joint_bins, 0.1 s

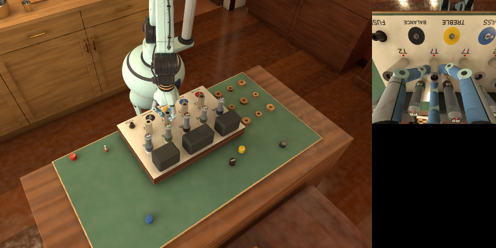R joints 28 9 118 5 46 -91, 343 -187 129, 0 -1 -100, 50 87 -1, 19, tips 0 -16 145, 15 9 146, -17 10 145. Torso joints 269. Base. Camera 1014 -583 999, -52 38 -77, 57 82 3

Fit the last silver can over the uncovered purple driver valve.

128 130 128 128 126 128 8 129 130 126 127 127 126 128 126 128 128 128 128 128
